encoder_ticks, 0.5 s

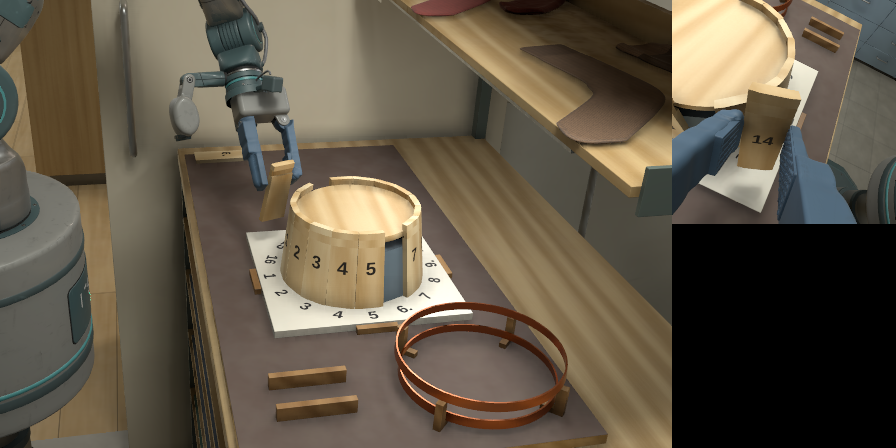R joints -35 32 121 -48 58 -32, 439 95 148, 14 -67 -73, -97 -24 3, 37. Torso joints 247. Base. Camera 332 -1103 701, 16 87 -46, 99 -16 5
1651,2411,3428,1501,2705,1681,37,247,0,0,2048

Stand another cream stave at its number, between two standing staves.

1572,2602,3281,1390,2869,1809,27,247,0,0,2048
